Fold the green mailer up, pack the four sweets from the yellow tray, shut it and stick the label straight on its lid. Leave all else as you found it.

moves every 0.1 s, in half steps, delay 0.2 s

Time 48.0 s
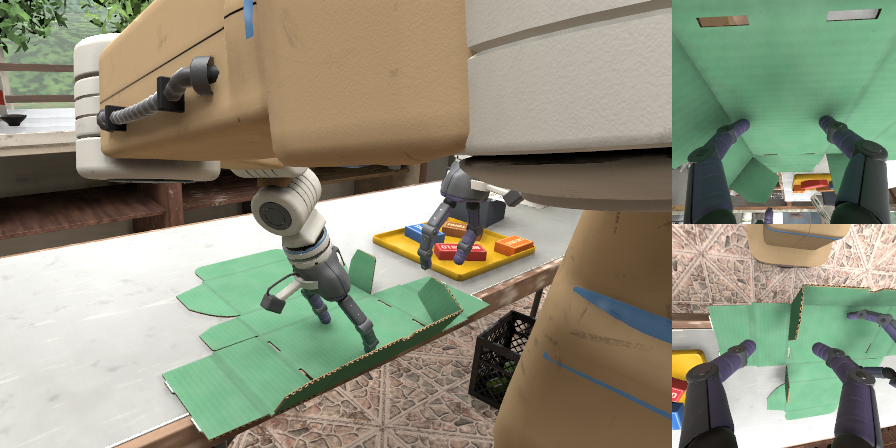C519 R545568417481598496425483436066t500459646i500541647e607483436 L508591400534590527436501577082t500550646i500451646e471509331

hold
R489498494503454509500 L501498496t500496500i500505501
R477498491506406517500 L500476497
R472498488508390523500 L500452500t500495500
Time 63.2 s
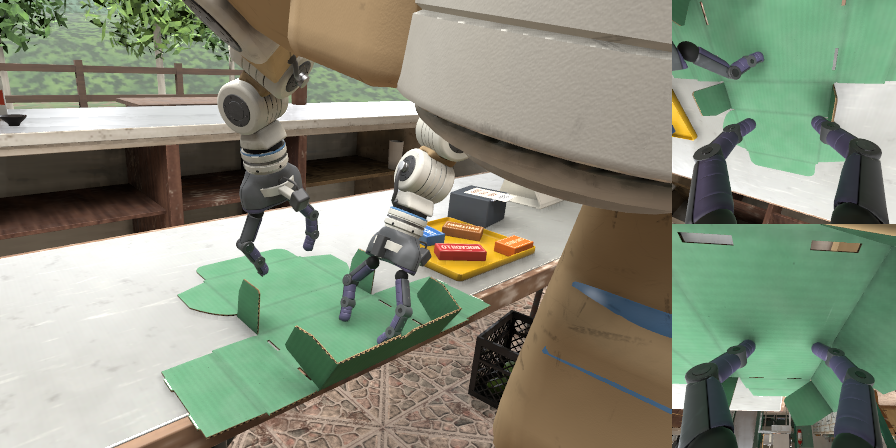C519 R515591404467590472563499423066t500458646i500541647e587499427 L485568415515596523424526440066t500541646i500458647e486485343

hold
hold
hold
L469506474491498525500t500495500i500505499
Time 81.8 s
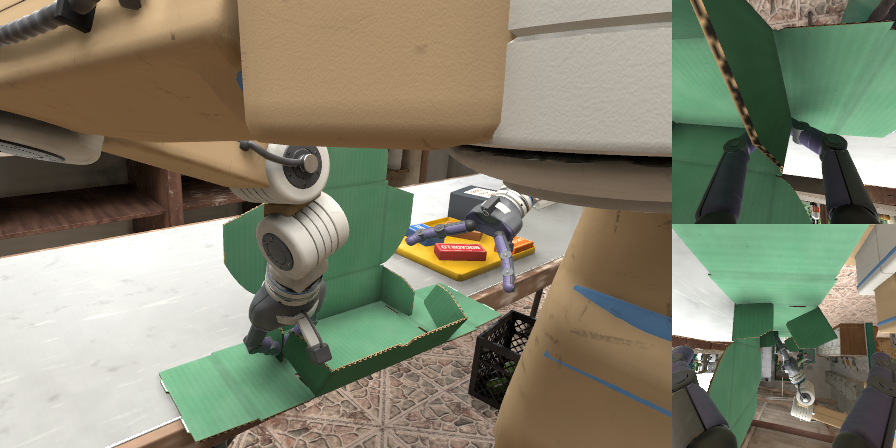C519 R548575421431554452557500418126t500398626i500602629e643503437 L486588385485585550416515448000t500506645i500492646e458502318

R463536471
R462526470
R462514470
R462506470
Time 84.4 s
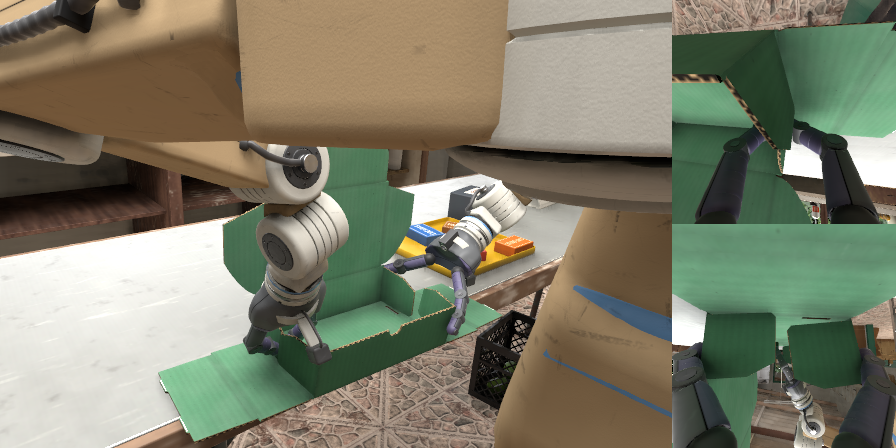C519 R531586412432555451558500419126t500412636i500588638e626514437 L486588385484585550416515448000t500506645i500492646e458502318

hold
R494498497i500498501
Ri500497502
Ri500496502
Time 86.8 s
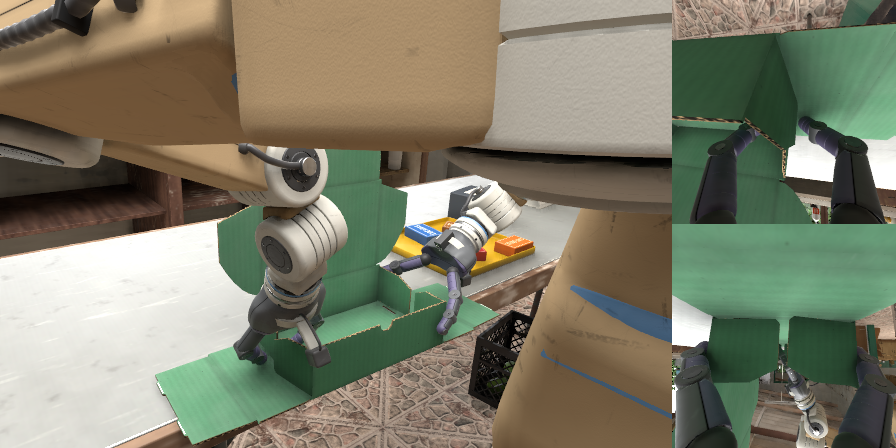C519 R530587413432555452558500418126t500414638i500583640e625514437 L486589384485586549416515448041t500530646i500473647e459502318

hold
hold
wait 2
L503484494
L506462486
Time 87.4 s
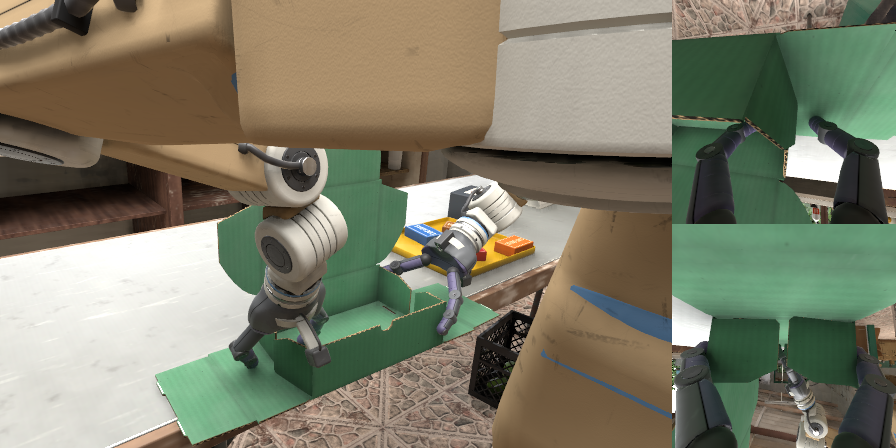C519 R530587413432555452558500418126t500414638i500583640e625514437 L486589384485586549416515448058t500537646i500463647e459502318

L509448477
L509448475
Rt500503502 L509454472
Ri500495503 L509460469e494464497
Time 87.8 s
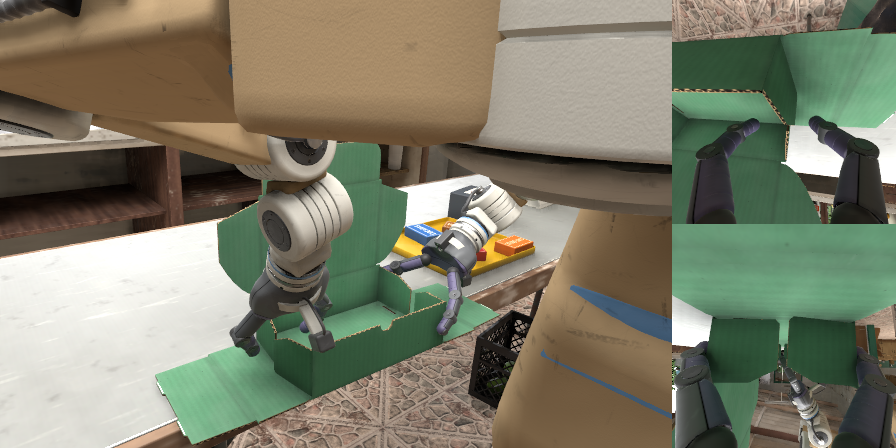C519 R530587413432555452558500418126t500414638i500583640e625514437 L487581381485586550416515448058t500537646i500463647e458498318

Ri500494503 L493466456
R499498499t500504502 L464470437
R496498501500498500500t500505503i500493503 L441478423499500499500
R494498506500496500500 L434484419499502496500
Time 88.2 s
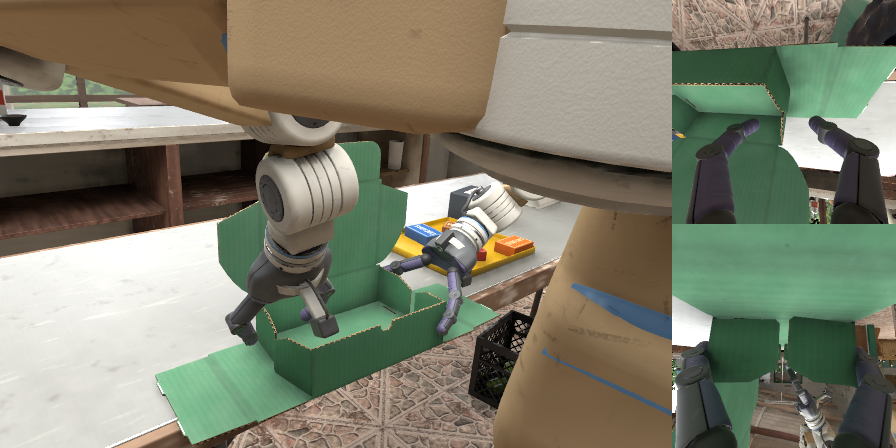C519 R530587413432555451558500418126t500414638i500583640e625514436 L486574374485586549416515448058t500537646i500463647e456491315

R493498510501494501500 L444496423496512482500
R494498508t500505503i500492504 L455504429495526463500
R494498506500496500500t500506503i500490504 L468510439498540443500
R497498506t500507503i500488505 L479512450505552428500
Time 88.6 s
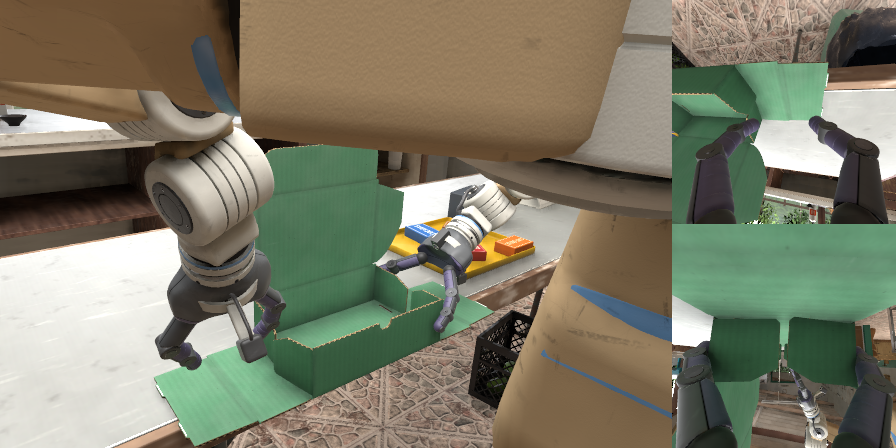C519 R529587415433555449560500420126t500415639i500582641e623514436 L474572357496588548415522452058t500538646i500463647e446491288

R499498504500498500500t500508504i500487506 L483512460509552427500
Rt500508504i500486506 L490504479507530456500
Rt500508504i500485506
Rt500509504i500483506
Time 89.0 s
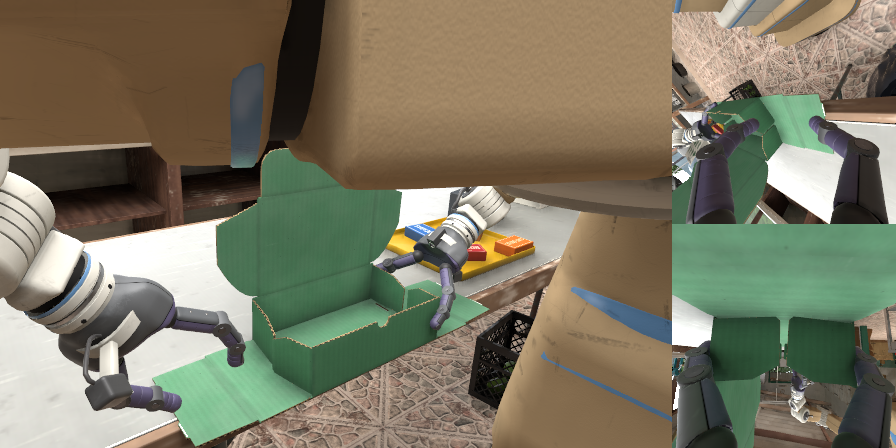C519 R528587416434555448562500421126t500417640i500581641e621514436 L470575348549576542423561481058t500538646i500463647e447497267

L503498500500500500500
hold
hold
hold
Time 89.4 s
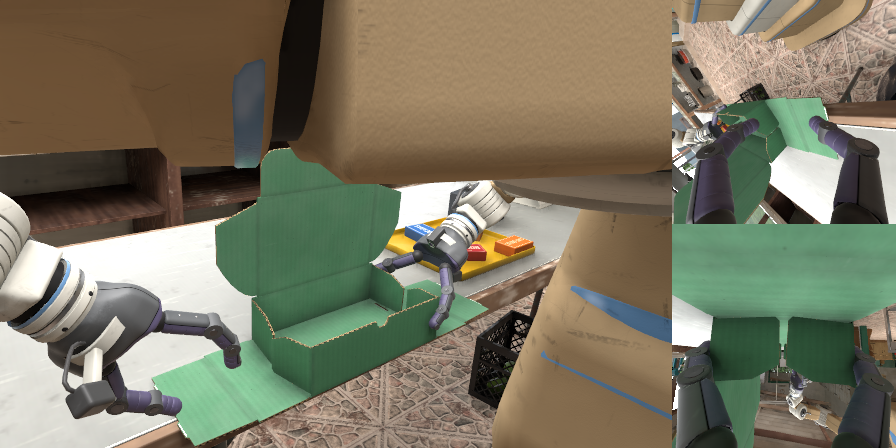C519 R528587416434555448562500421126t500416640i500579642e620514436 L471575347552574542424563483058t500538646i500463647e446497268

hold
L504496501
hold
L504496501
hold
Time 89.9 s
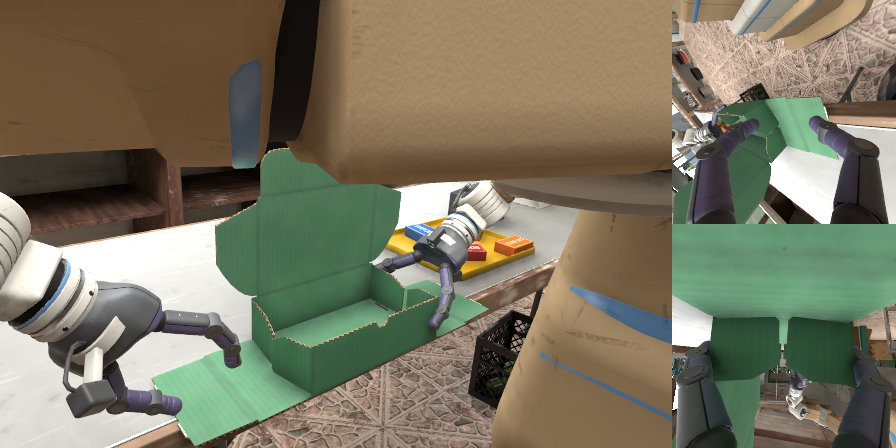C519 R528587416434555448562500421126t500416640i500579642e620514436 L471575348552574542424563483058t500538646i500463647e446497268

hold
L500540497e498512518
L496580496e500532528
L496584496e501538530
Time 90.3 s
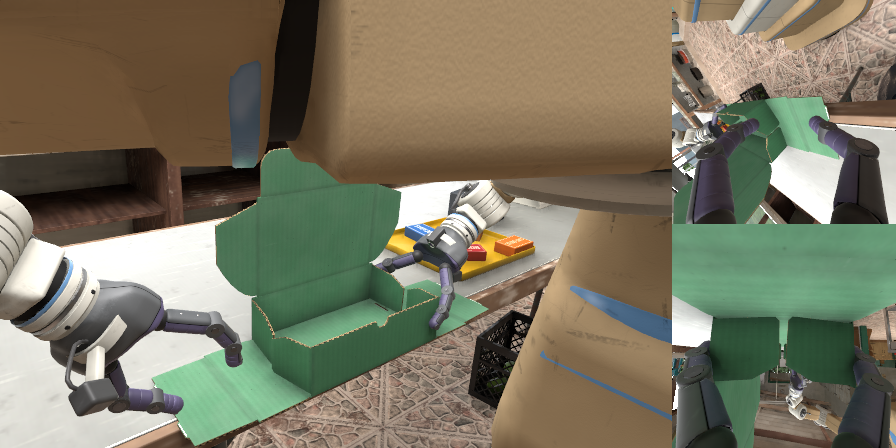C519 R528587416434555448562500421126t500416640i500579642e620514436 L471575348552574542424563483058t500538646i500463647e446497268

L500562500e501532527
L507540504
L515520510
L527506519
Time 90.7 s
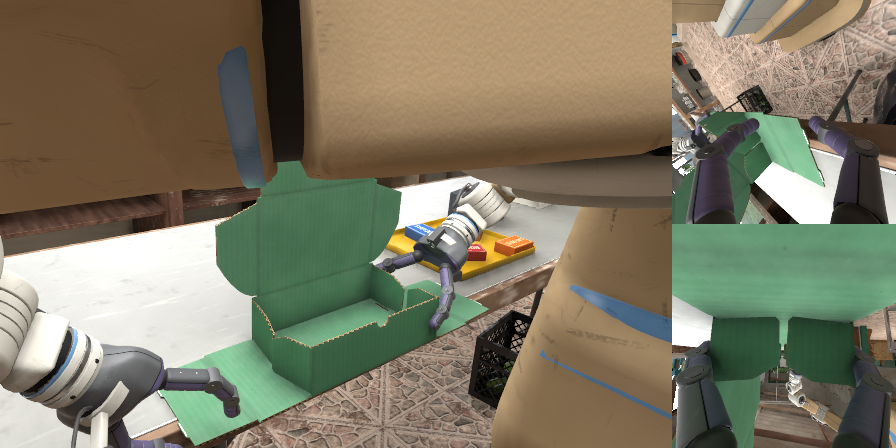C519 R528587416434555448562500421126t500417640i500580642e620514436 L470591348553574541424563483058t500538646i500463647e447504274

L534500523
L525490517
L513476507503504503500
L507462490521530516500
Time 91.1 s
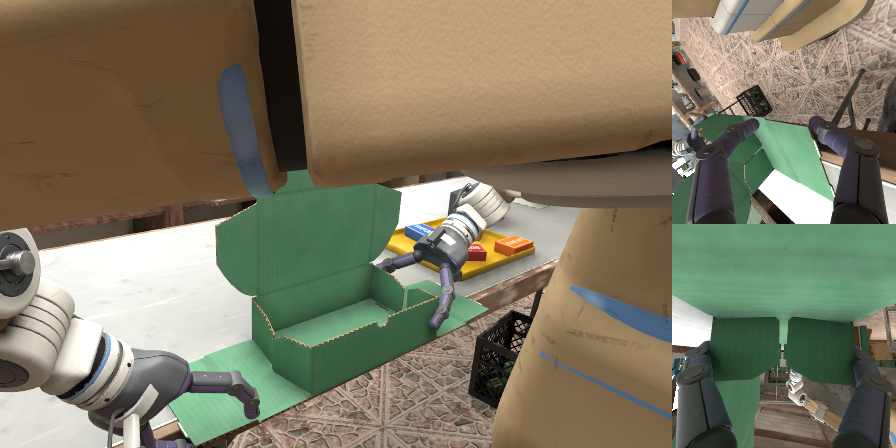C519 R528587416434555448562500421126t500417640i500580642e620514436 L475593352552574541424563483058t500538646i500463647e447506277

L507452482539556531500
L504452487548566543500
L501454499546566547500
L497456514546564550500e499464499
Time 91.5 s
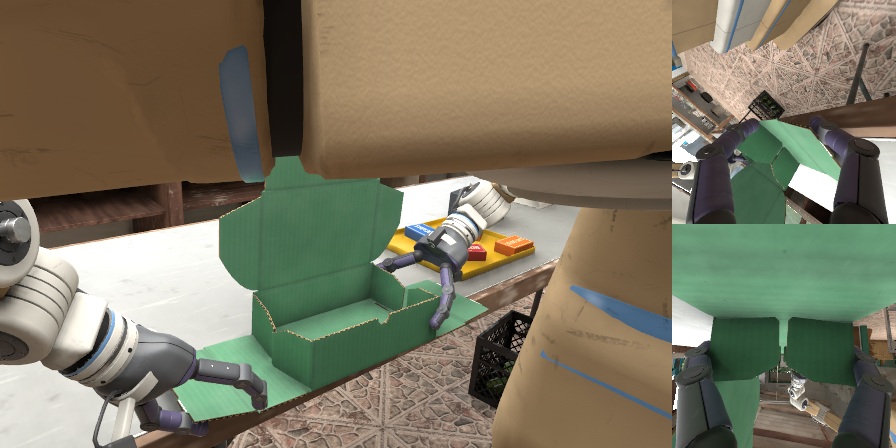C519 R528587416434555448561500421126t500416640i500580642e621514436 L476585350552575542415551515059t500538646i500463647e446502274

L493458527548560554500t500499500
L488462542546558558500
L487464555543554561500
L490468564542554565500
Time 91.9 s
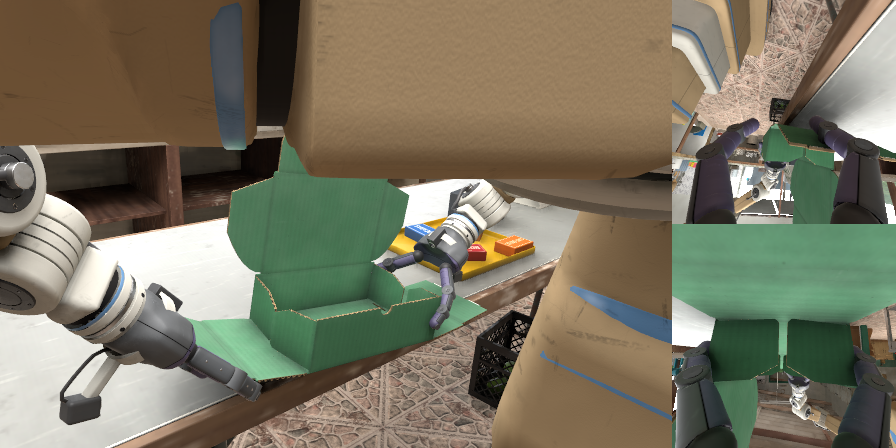C519 R528587416434555448561500421126t500416639i500580641e621514436 L475577354543577547422505562058t500538646i500463647e446496271

L495472566538552570500
L501474566533552574500
L511478565528550574500t500500501
L523480567522548577500e505480582
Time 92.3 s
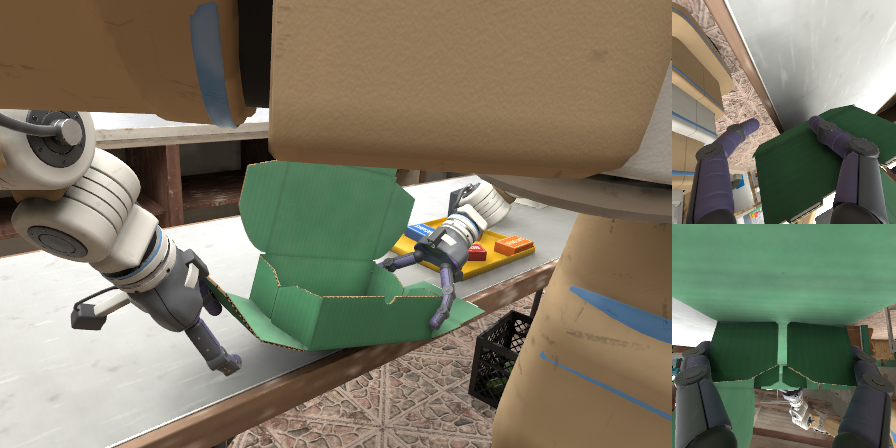C519 R528587416434555449561499421126t500415639i500580641e621514436 L472572366528579555455460580058t500537646i500463647e446492277

L533484565518546578500e512478598
L535494561515542578500e520486601
L532504558512540575500
L531512548508536568500t500501499
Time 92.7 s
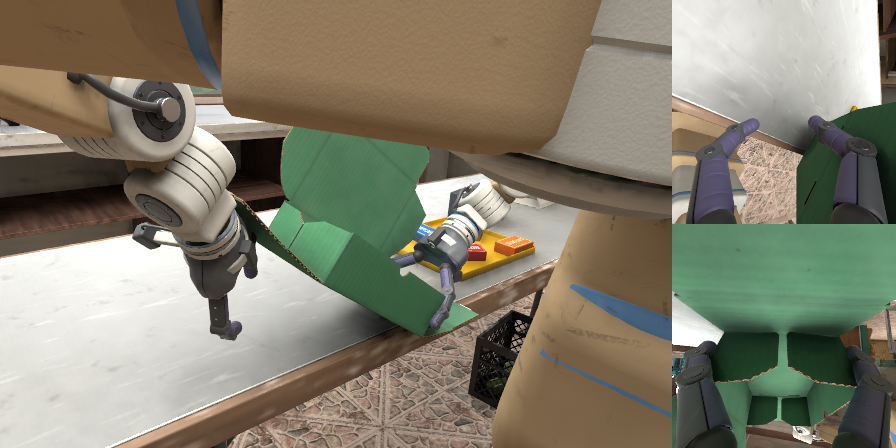C519 R528587416434555448561500421126t500416640i500580642e621514436 L475568380507578563513437577057t500537647i500463647e447488291

Rt500518508i500481507 L527520538504532561500
Rt500517507i500483506 L521528527498524549500
Rt500515505 L518532519494516540500
Rt500505500i500495501 L515536510488508528500
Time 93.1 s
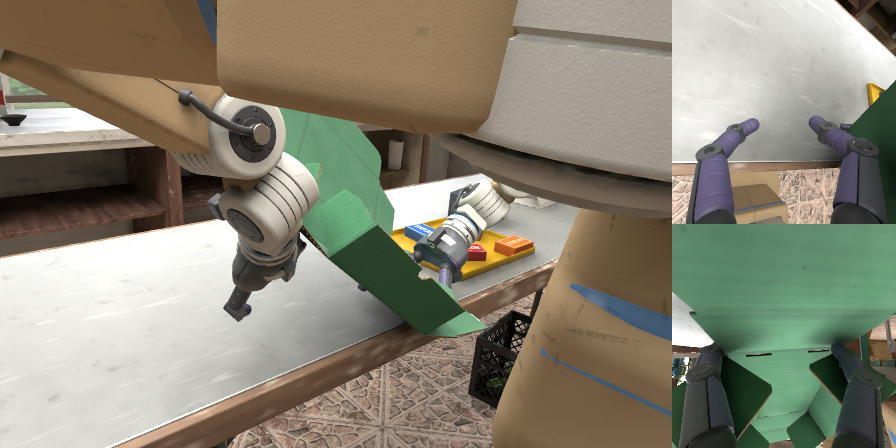C519 R528587416434555448562500421121t500428646i500565648e620514436 L481570391488571569561451562058t500538646i500463647e453489310

Rt500500498i500503499 L510536504489502517500
Rt500498498i500506498 L504522501494498508500
Ri500506497
Rt500491499i500510498 L500498497499500501500
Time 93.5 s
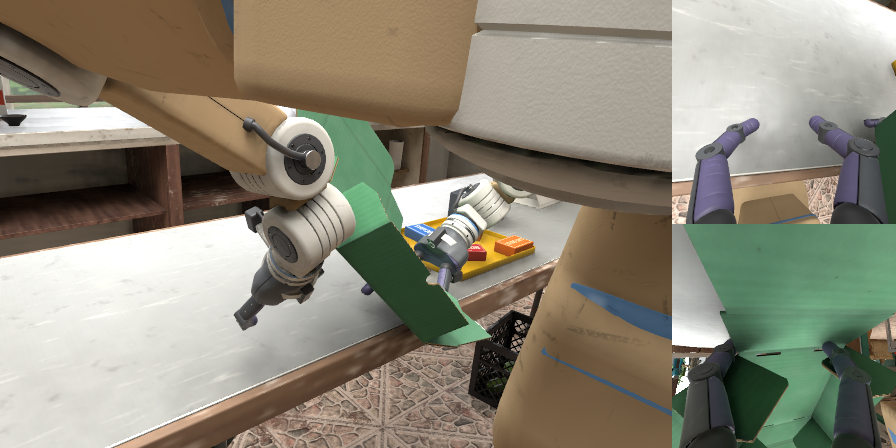C519 R528587416434554448562499421099t500439649i500555651e620514436 L483578394478572566574469559058t500538646i500463647e460492322

Rt500491499i500510498
Rt500493499i500508499
Rt500497499i500505499
hold
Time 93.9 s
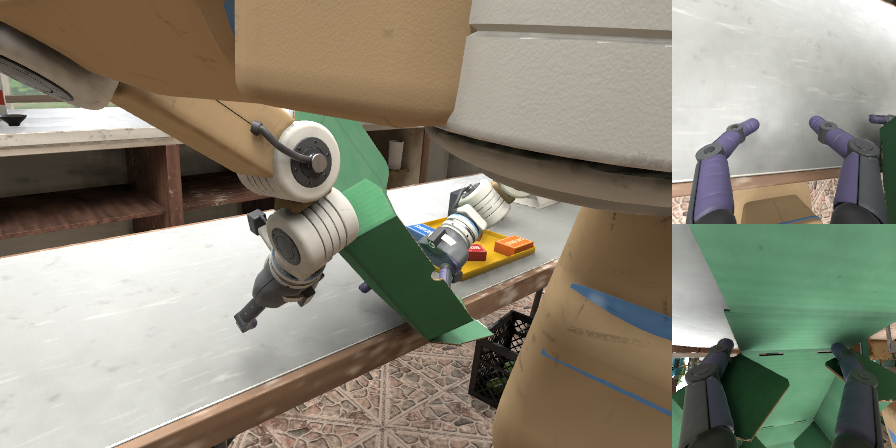C519 R528587416434555448562500421120t500431647i500567648e621514436 L483579394476572565575471560058t500538646i500463647e461493323

Rt500498499 L500498497
Ri500502500 L499498496
hold
Rt500499500
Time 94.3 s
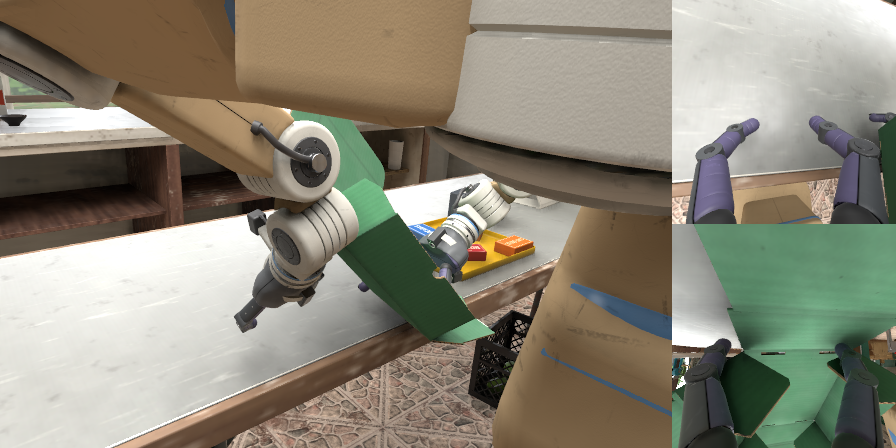C519 R528587416434555448562500421124t500429647i500570648e621514436 L483579394476572565575471560058t500538646i500463647e462493323

Ri500500499
hold
R501498499 L496500490499504487500
R503498500 L487502482497510466500
R503496500 L482502476499516450500e439512395
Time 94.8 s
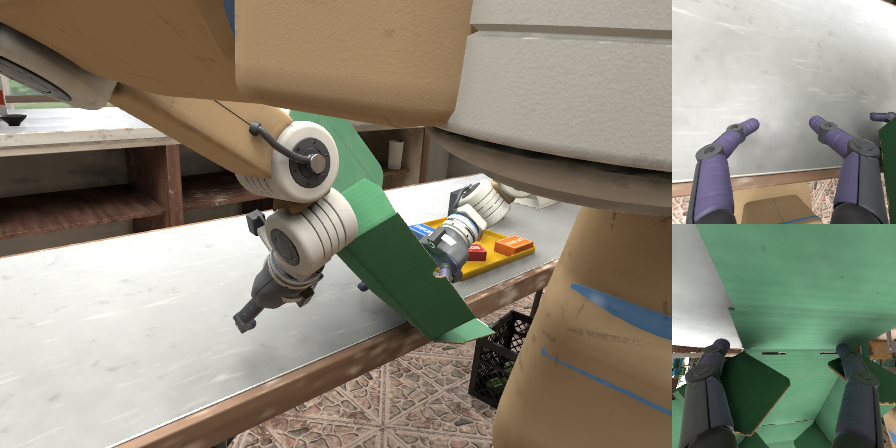C519 R528587416434555448562500421126t500427646i500571647e620514436 L483579394476572565575471560058t500538646i500463647e461493323

R503496500 L479500473499520448500e449524393
R506496500 L476500470499518450500e467522415
L476500470496516453500
R507498501 L475502469493508453500
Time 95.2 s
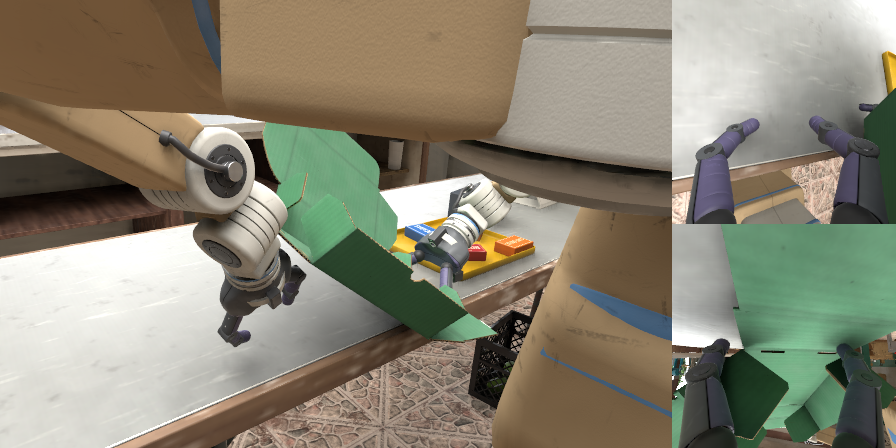C519 R529587416434555448562500421126t500427646i500572647e621514436 L480581390504577564569452554058t500538646i500463647e451495306

R506498503 L472504466488498450500
R506496503 L471506462479486445500
R504496501 L469506460469472437500
R506496500 L469506460462464436500
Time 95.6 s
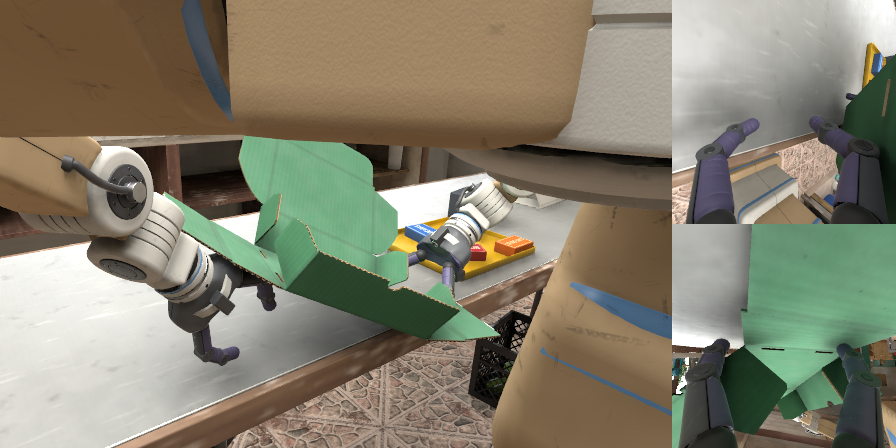C519 R530587417434555448562500421126t500427646i500571647e622513436 L476582383533574559551434554058t500538646i500463647e448498295

R507496501 L468506462460462439500
L476504470466472454500
R503498500 L490500484483486477500
R503498500
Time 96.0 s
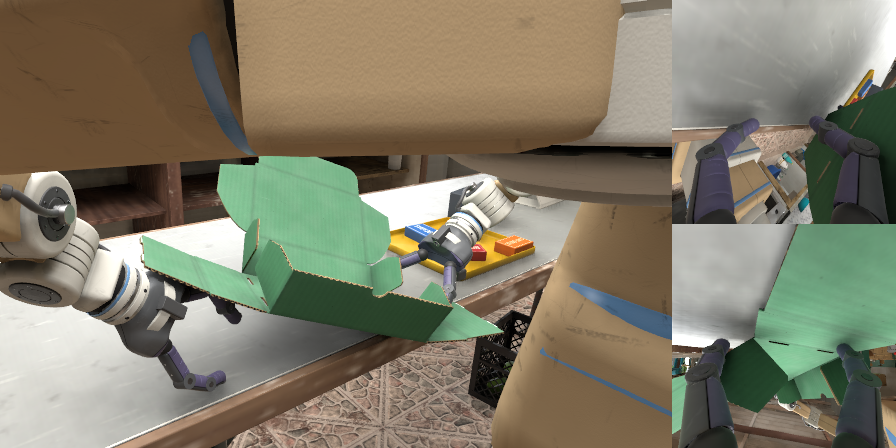C519 R531586418434555448562500421126t500427646i500571647e622513437 L469583375552568551506437578058t500538646i500463647e448503292

hold
hold
hold
hold
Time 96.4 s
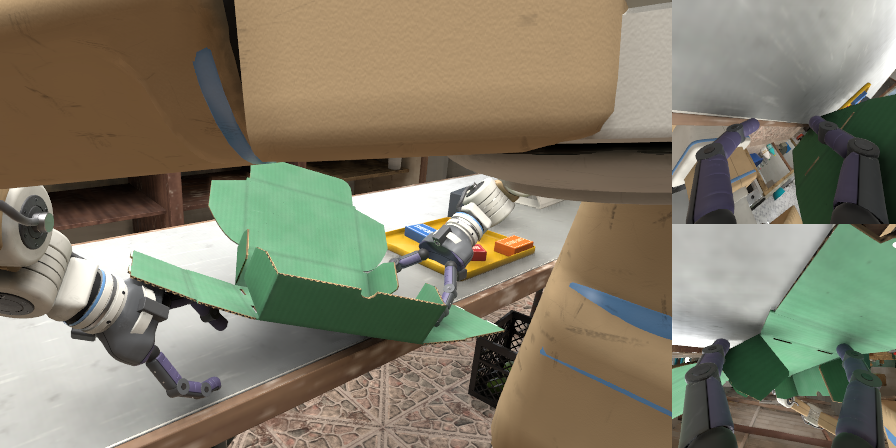C519 R531587418434555448562500421126t500427646i500571647e622513437 L467584373556566549494443582058t500538646i500463647e448504292

L504498499
R504496499
hold
L503496500
R501498499
L499498499497498497500
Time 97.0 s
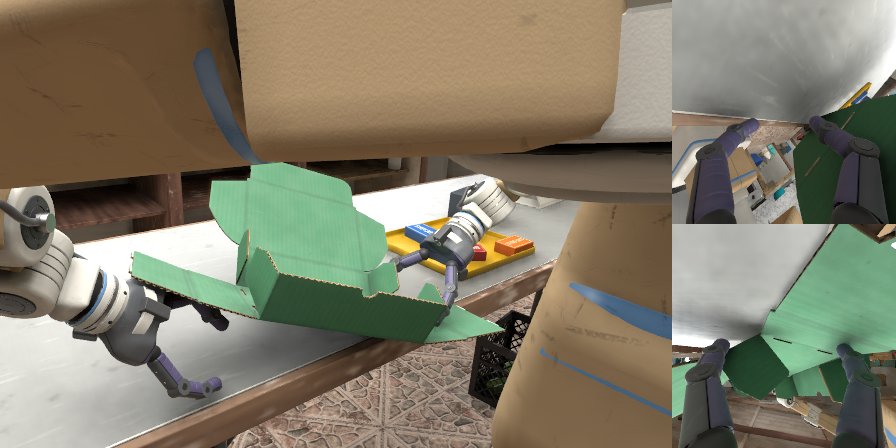C519 R531586418434555448562500421126t500427646i500571647e623513437 L468584374556566549495443582058t500538646i500463647e448504292

R504496499 L486502491482482479500
R507494499 L469506486466464460500
R509494497t500499500i500502500 L462508484462458453500
R509494497 L465510484464462457500
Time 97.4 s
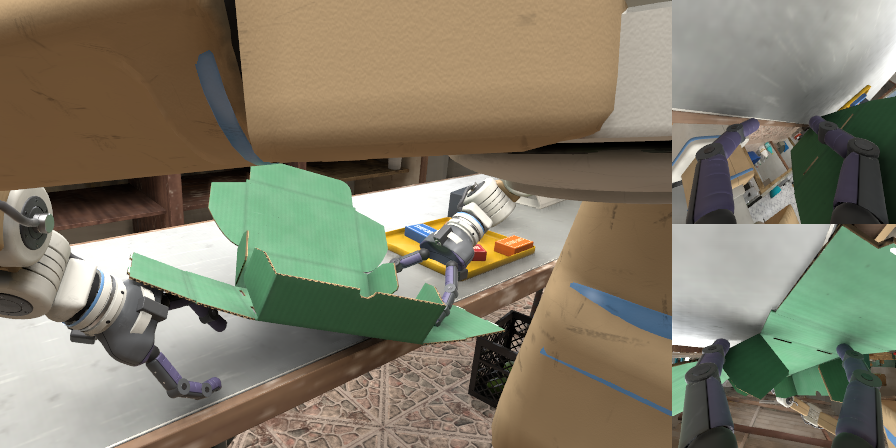C519 R531586418434555448562500421126t500427646i500571647e623513437 L467584373557566549492445583058t500538646i500463647e448505293

R510492499 L469508486469468466500
R513492499 L470506487473474473500
R514492497 L473504490480478480500
R514492497 L477506491483482486500
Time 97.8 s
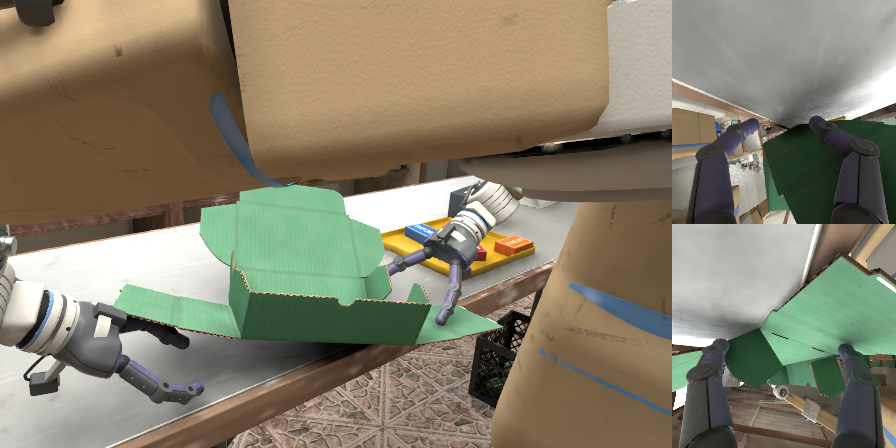C519 R533586418434555448562500421126t500426646i500573647e625512437 L459587370563560549452481586058t500538646i500463647e451510297

R514492497 L477506491487482490500
R516492499 L479504493492484491500
R516492496 L482504493497488494500
R516492496 L486504494501490499500
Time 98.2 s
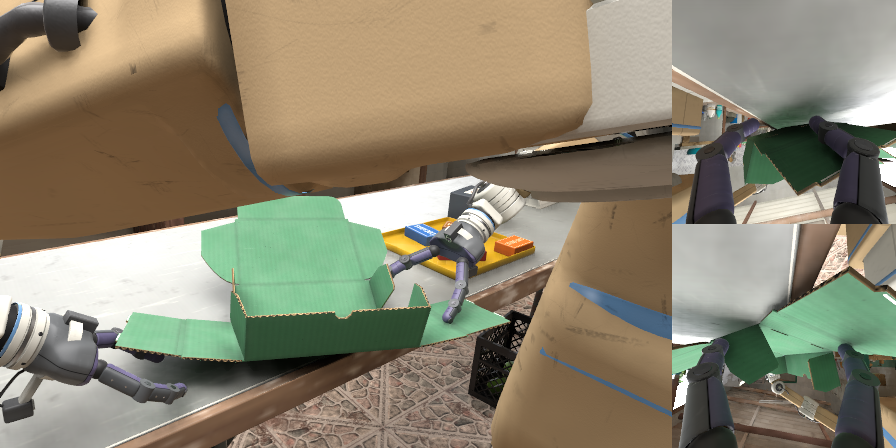C519 R535585418434555448561500421126t500426646i500573647e627511437 L453588369563558551438498579058t500538646i500463647e453514301

R511494497 L493500496
hold
hold
hold
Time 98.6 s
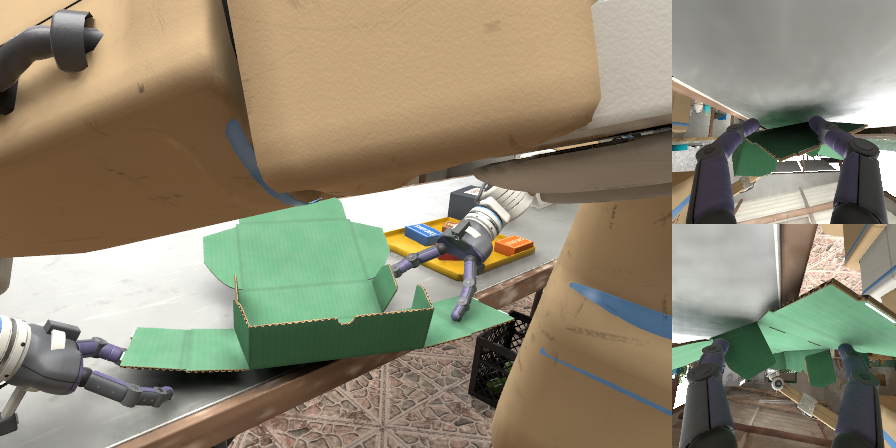C519 R538584417434555448562500421126t500426646i500573647e630510437 L449590368561557555433501574058t500538646i500463647e453516301

L503496497
hold
L500498497
L494500497
L492500497
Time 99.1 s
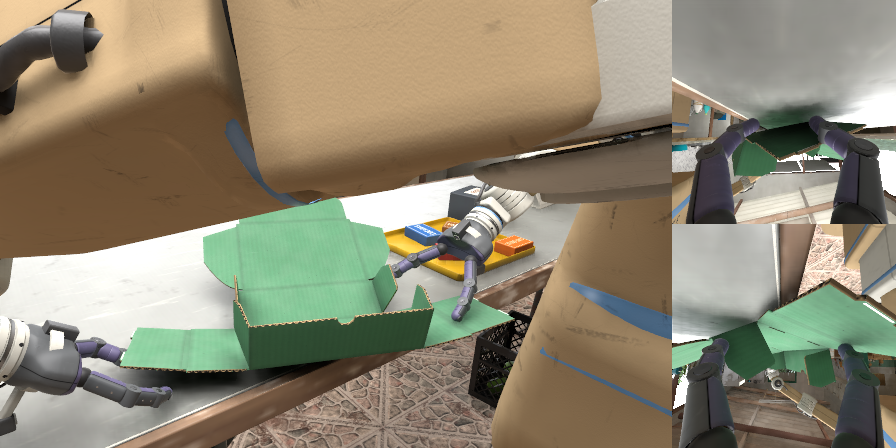C519 R538584417434555448562500421126t500426646i500573647e630510437 L449590368561557555433501574058t500538646i500463647e453516301

R504494496 L492498494
R520482480510498499500 L490496493
R536474462521498496500 L487496490
R543476449526500495500e538460505 L487496490
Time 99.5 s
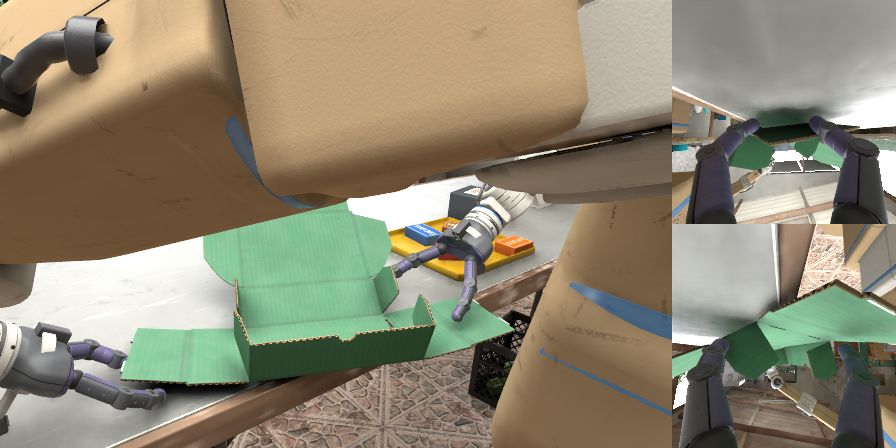C519 R538583417434555448562500421126t500426646i500573647e630510437 L446590368561557555433501574058t500538646i500463647e455518304

R543486444528500495500e533470502 L486494489
R540494444530502493500e521482499 L485492490
R539496442531504492500 L486490489
R524496462521502496500 L490484484e493494487
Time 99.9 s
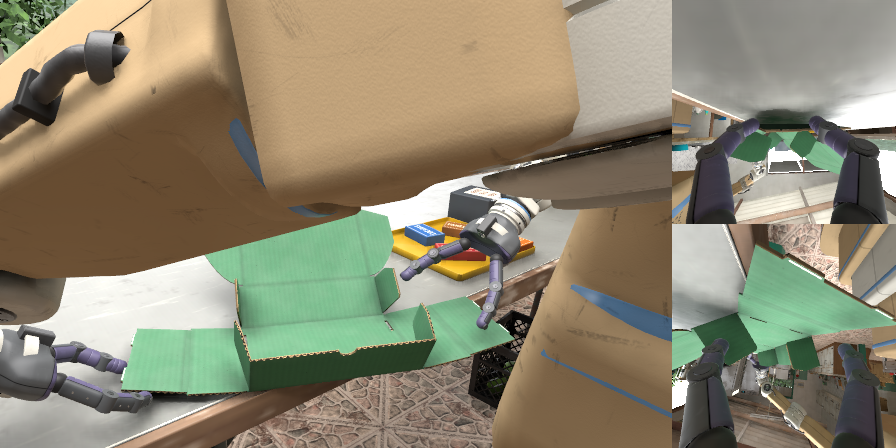C519 R546580408436565459562511422126t500426646i500573647e639503438 L443590366561557555433501574058t500538646i500463647e457521306

R509496486 L492474480e475468474
R503498497501500499500 L493460476e464446463
L499452473e462436456
R501498499 L506452472e468442453
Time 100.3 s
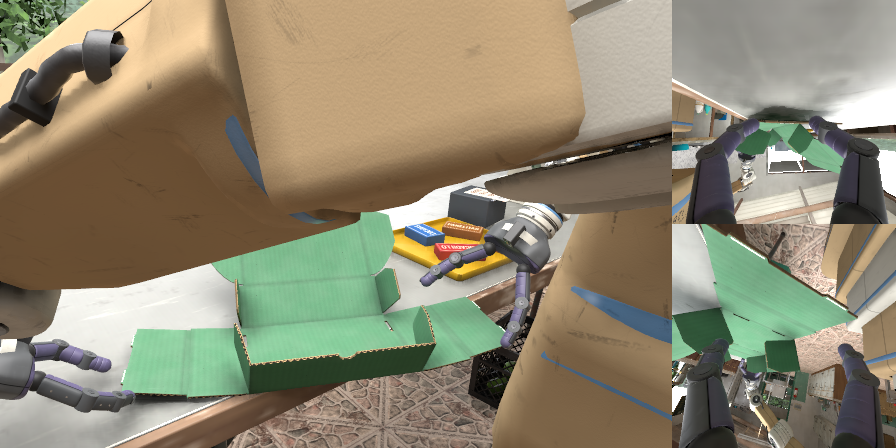C519 R551580401438572470561521424126t500426646i500573647e641502438 L439588364561557555433501574058t500538646i500463647e456520304

L514460472496498499500e475452455
L523466472486490491500
L533470473475482486500
L543472472463472480500
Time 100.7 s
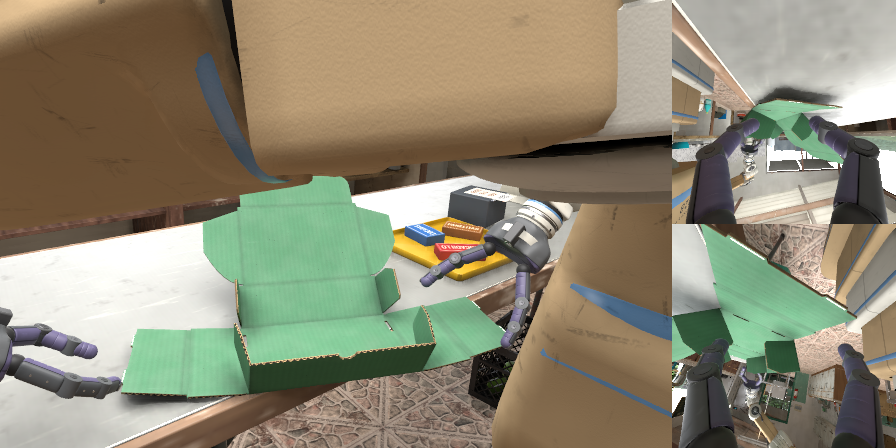C519 R551580400438573470561521424126t500426646i500573647e641502438 L439579359560558555432501573058t500538646i500463647e449508293

L555474471452462474500
L565476469441452468500
L574478470434444464500
L582482470430434463500
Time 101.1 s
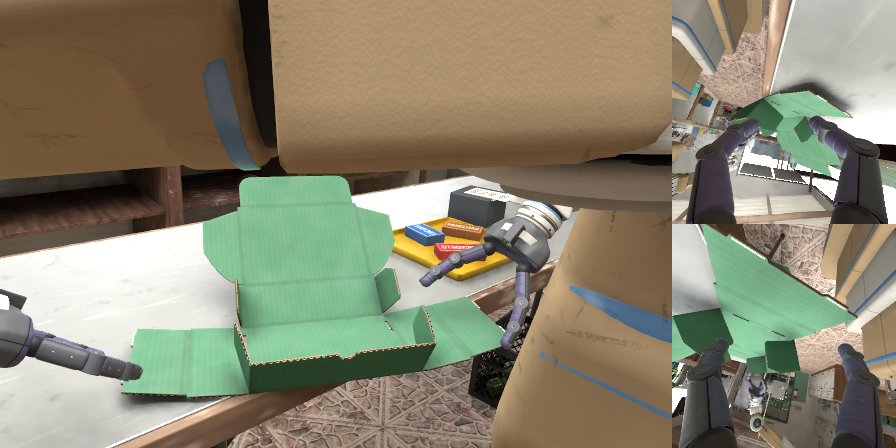C519 R551580401438573470561521424126t500426646i500573647e641502438 L447574353558563552421528554058t500538646i500463647e446501279

L582486472431430464500
L557490481454452476500
L524494493482484490500
hold
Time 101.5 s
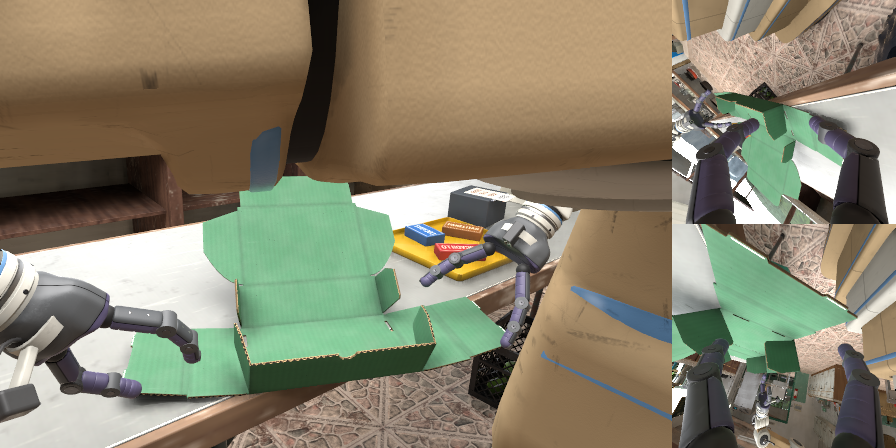C519 R551580400438573470561521424126t500426646i500573647e641502438 L463571346552573544421560493058t500538646i500463647e447500266

hold
R500508500
R501516501
R501522501
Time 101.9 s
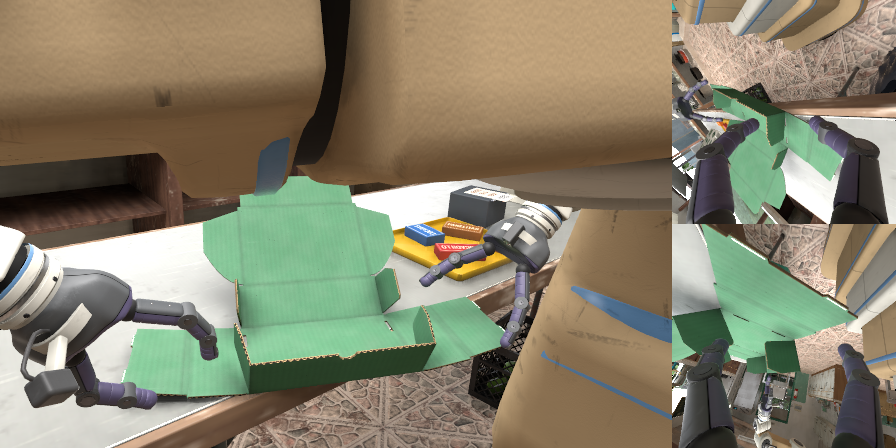C519 R551580401438573470561521424126t500426646i500573647e641502438 L466571345552575541424563482058t500538646i500463647e447500266

R501520504
R498514510
R497506520
R500500525
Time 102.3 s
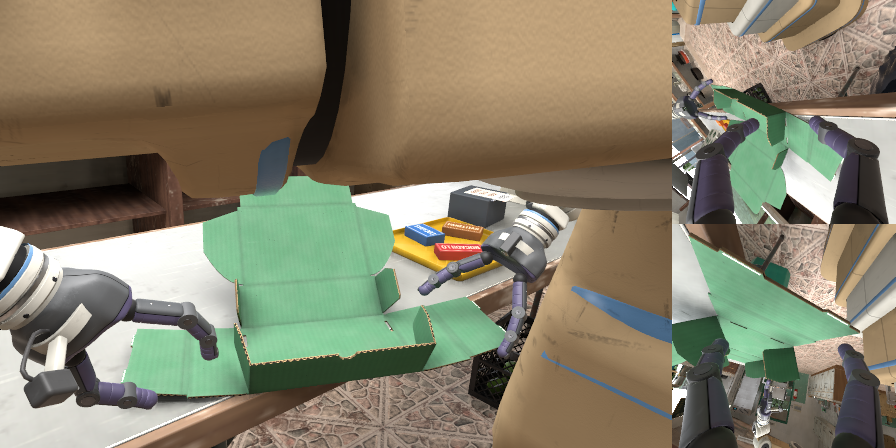C519 R551584401438573470561521424126t500426646i500573647e640504438 L466571345552575541424563483058t500538646i500463647e447500266

R504498533
R508498543
R509496550
R508496557
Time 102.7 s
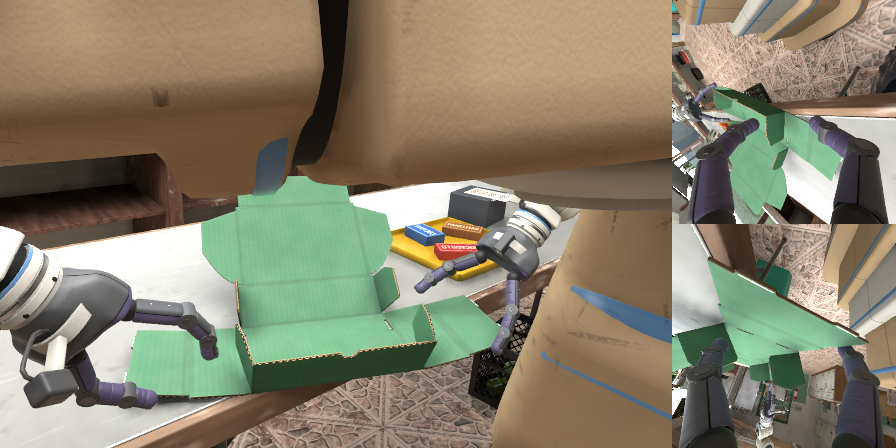C519 R550585407438573470561521424126t500426646i500573647e641504438 L466571345552574541424563483058t500538646i500463647e447500266

R507498561
R502498559500498500500
R498498555
R497496551
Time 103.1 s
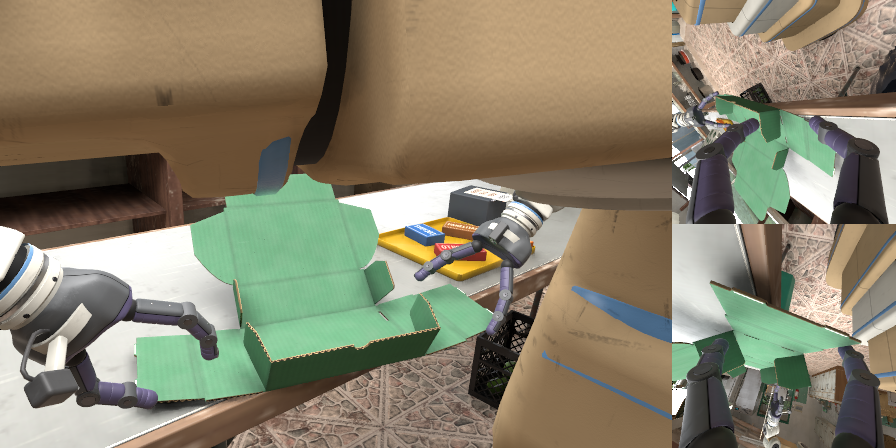C519 R552585418438573470561521424126t500426646i500573647e642503437 L466571345552574541424563483058t500538646i500463647e447500266

R497498542
R498498533
R498498521
hold
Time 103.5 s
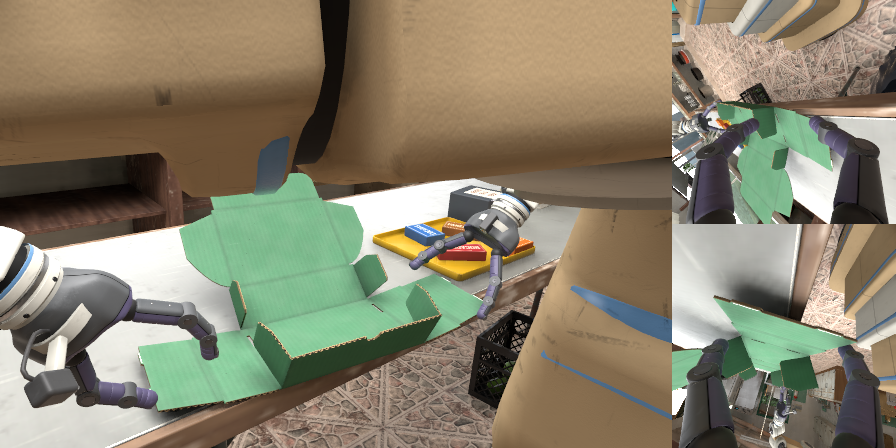C519 R551585429439573469562520424126t500426646i500573647e640502438 L466571345552574541424563483058t500538646i500463647e447500266

hold
R501498499
hold
R501494499t500505500i500494500 L497500506499496499500
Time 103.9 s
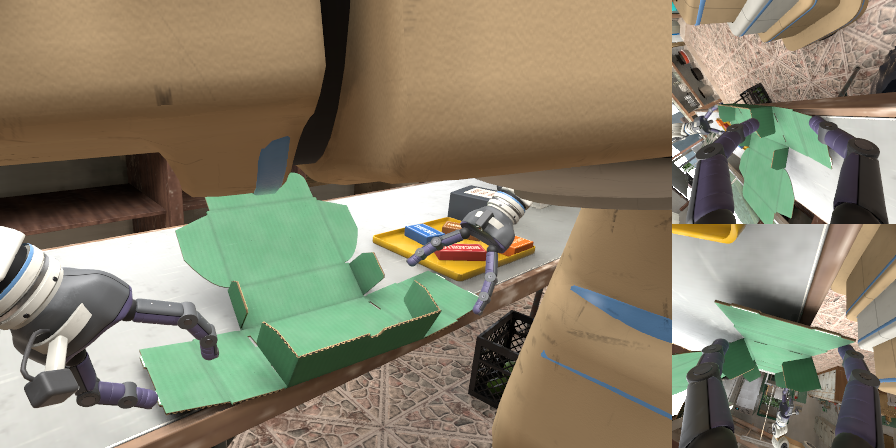C519 R551585432439573470562521424126t500426646i500573647e639502438 L466571345552574541424563483058t500538646i500463647e447500266

R506474494t500512500i500488500 L467510541485484493500e492498566
R503448489499502499500i500489500e510468502 L440522573472474486500
R478420480490510484500t500509499i500489499 L440530579473476487500
R447402468482516470500t500506500i500489500 L457534562483482491500
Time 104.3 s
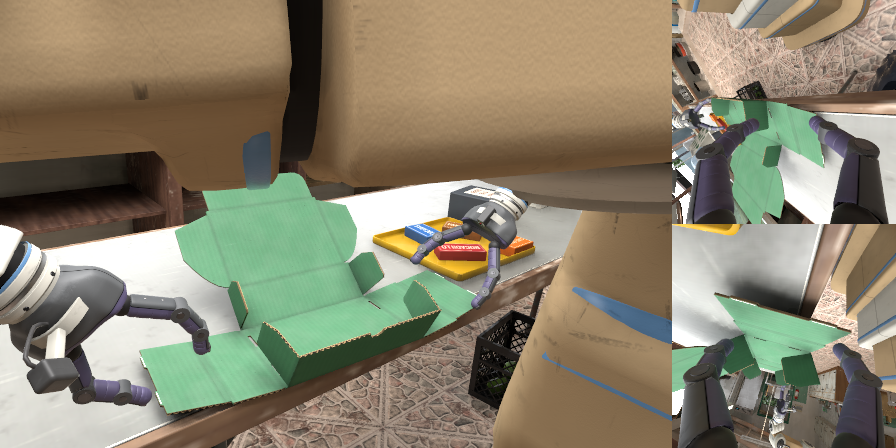C519 R551582431439573470562521424113t500435647i500564647e640501438 L461573351552575540428564473058t500538646i500463647e446500271

R418418454488516465500t500506500i500489500 L474538542
R400450441497510466500t500506500i500488500 L488538525
R390478431507504473500t500507500i500488500 L497524511
R385492423512502477500t500507500i500489500e333474459
